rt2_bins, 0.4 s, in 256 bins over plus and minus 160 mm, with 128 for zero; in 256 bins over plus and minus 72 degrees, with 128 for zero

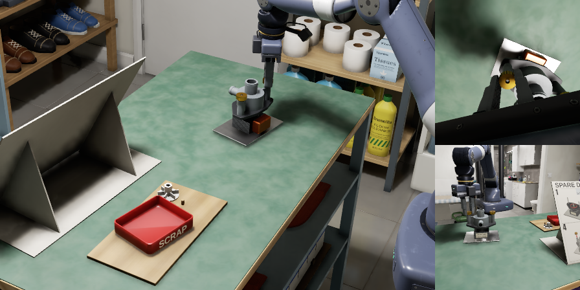R 575 -326 126, 0 0 -100, -32 95 0, 24. Camera 159 1270 969, 27 -80 -54, -94 -34 3

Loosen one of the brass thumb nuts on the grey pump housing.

0 129 128 128 128 128 218 254
